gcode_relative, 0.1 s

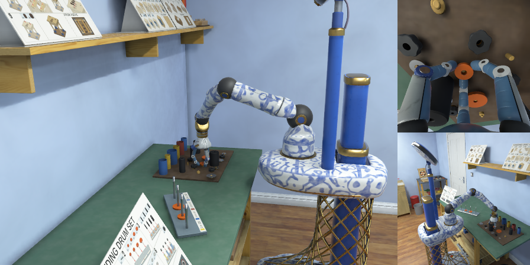R 550 -178 25, 0 0 -100, 67 -74 0, 29, tips 0 -23 146, 20 11 146, -19 11 146. Base. Camera 43 1728 772, 26 -93 -28, -97 -26 -3

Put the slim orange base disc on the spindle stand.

G91 G1 X0.1 Y0.1 Z4.3 A0.0 B0.0 C0.0 S14.5
